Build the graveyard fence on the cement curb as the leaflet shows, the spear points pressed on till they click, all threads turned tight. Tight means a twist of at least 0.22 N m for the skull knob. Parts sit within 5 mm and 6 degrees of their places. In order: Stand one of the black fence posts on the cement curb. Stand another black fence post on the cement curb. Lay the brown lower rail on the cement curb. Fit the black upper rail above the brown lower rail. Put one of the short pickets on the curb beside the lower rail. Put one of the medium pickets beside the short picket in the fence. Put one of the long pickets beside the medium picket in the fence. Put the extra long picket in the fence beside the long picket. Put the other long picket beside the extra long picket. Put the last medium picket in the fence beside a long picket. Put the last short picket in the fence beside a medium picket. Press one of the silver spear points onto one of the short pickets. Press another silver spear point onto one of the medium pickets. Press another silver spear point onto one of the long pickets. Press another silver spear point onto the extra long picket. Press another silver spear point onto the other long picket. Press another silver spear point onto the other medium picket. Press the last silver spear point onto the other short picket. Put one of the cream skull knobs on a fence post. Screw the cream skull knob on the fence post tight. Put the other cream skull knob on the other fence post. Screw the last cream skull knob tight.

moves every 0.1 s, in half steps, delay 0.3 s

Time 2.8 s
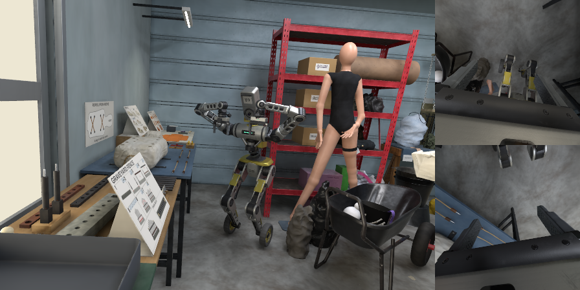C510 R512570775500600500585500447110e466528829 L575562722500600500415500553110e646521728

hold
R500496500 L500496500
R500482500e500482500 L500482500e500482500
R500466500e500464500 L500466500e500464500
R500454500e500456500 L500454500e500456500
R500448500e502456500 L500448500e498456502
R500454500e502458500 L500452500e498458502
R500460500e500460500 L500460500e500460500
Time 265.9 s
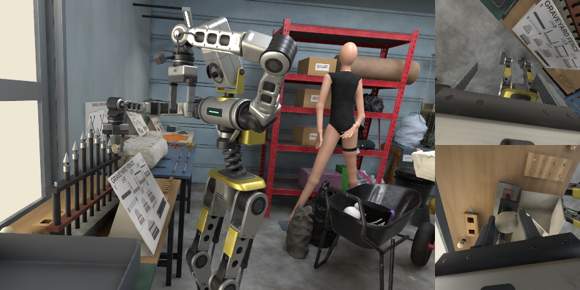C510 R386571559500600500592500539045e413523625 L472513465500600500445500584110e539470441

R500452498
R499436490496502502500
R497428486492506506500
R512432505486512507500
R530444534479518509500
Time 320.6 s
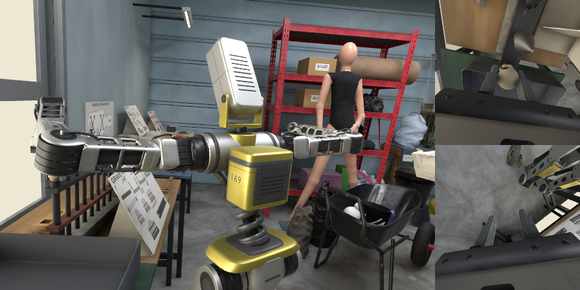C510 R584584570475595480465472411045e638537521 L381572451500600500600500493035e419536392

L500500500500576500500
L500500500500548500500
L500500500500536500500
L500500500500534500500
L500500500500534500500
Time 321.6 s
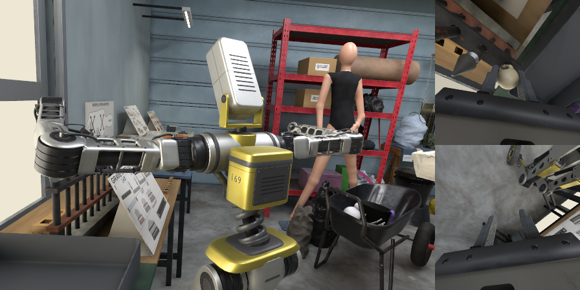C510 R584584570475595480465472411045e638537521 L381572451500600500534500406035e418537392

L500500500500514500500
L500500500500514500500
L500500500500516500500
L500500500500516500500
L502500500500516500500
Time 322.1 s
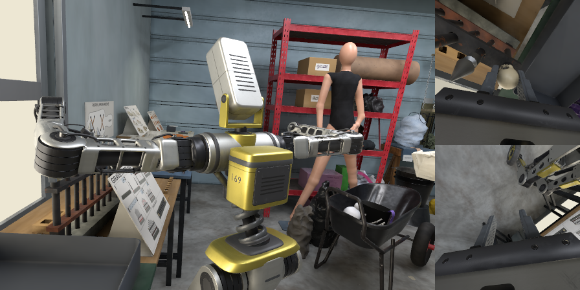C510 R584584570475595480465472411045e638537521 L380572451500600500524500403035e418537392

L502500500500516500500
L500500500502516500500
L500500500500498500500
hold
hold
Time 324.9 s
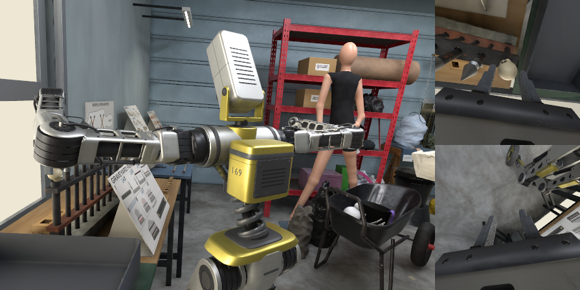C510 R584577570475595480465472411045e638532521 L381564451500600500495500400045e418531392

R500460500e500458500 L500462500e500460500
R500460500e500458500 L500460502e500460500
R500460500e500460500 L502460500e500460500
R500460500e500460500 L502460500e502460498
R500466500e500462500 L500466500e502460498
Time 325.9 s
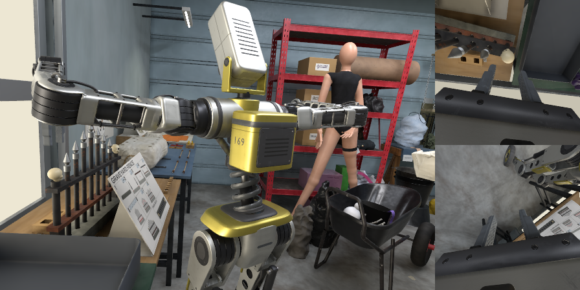C510 R584557570475595480465472411045e638509522 L381544451500600500495500400045e418509392

hold
L522498501500500500535
L544500501
L560500502
L570500502
L578500503
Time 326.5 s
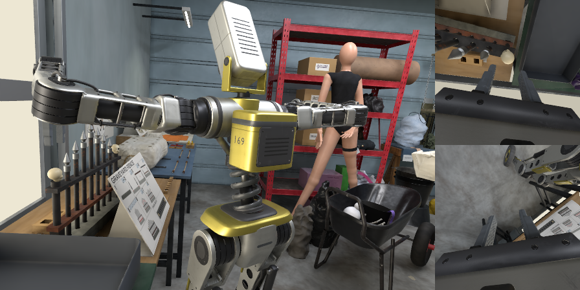C510 R584557570475595480465472411045e638509521 L382544451500600500495500400045e419509392

L582498501e523500479
L576498503e519504481
L562500502
L536500500
L512500501
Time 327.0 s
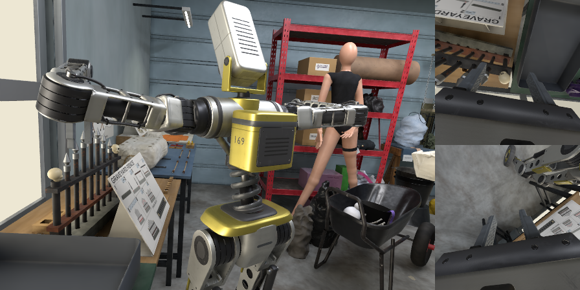C510 R584557570475595480465472411045e638509521 L402544451500600500495500400080e426507386

hold
hold
hold
hold
hold
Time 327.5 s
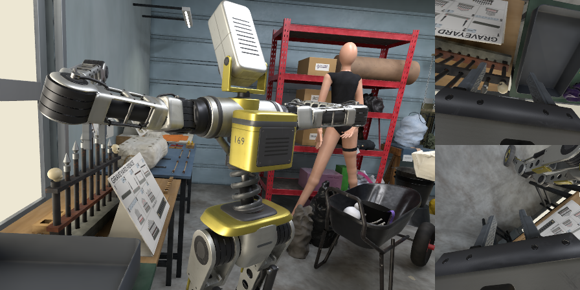C510 R584557570475595480465472411045e638509521 L411544452500600500495500400080e428507384

hold
hold
hold
hold
hold
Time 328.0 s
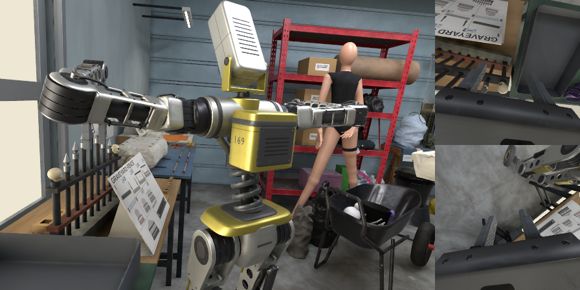C510 R584557570475595480465472411045e638509521 L411544452500600500495500400080e428507384

hold
hold
hold
hold
hold
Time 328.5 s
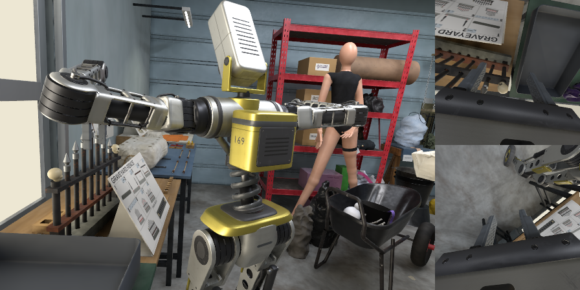C510 R584557570475595480465472411045e638509521 L411544452500600500495500400080e428507384

done
